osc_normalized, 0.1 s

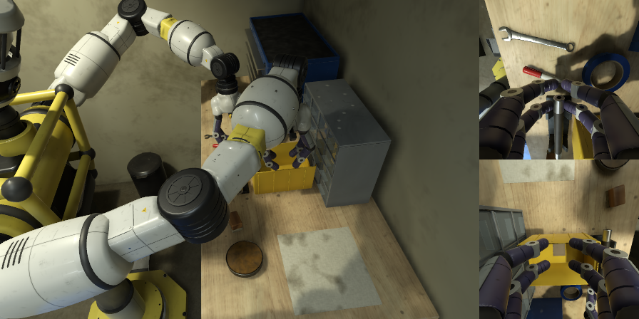R 828 11 166, 0 0 -100, -99 13 0, 46, tips 29 -36 235, 29 36 235, -29 36 234, -29 -35 234. L 683 284 60, -1 -14 -99, 99 -11 0, 4, tips 29 16 231, 29 -14 231, -29 -24 234, -29 24 234. Camera 562 -723 883, 10 73 -68, 98 -20 -6

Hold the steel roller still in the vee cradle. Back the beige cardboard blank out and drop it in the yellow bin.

[-0.023, 0.015, 0.050, 0.000, 0.000, 0.000, 0.48, 0.000, 0.000, 0.000, 0.000, 0.000, 0.000, 0.000, 0.000, 0.000, 0.000, 0.000, 0.000, 0.000, 0.000, 0.000, 0.000, 0.000, 0.000, 0.76, 0.000, 0.056, 0.006, 0.000, -0.062, 0.006, 0.000, -0.063, 0.012, 0.000, 0.062, 0.012]
